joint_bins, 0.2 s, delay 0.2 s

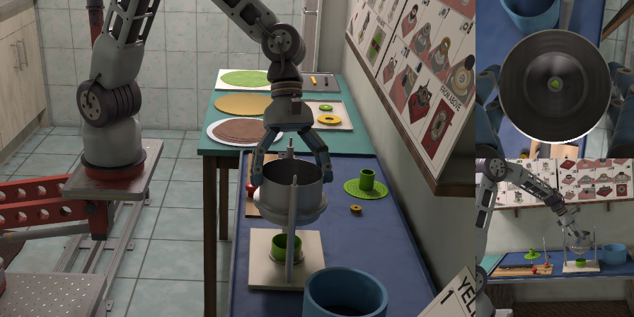R joints 35 20 101 -32 42 156, 764 -424 191, 8 -48 -87, -99 -17 0, 114, tips 19 -66 147, 18 64 148, -18 65 147, -18 -64 148. Torso joints 305. Camera 694 -1388 675, -3 91 -42, 100 4 2

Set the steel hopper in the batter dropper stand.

128 126 125 131 133 124 244 128 128 128 128 129 128 128 128 128 128 128 128 128
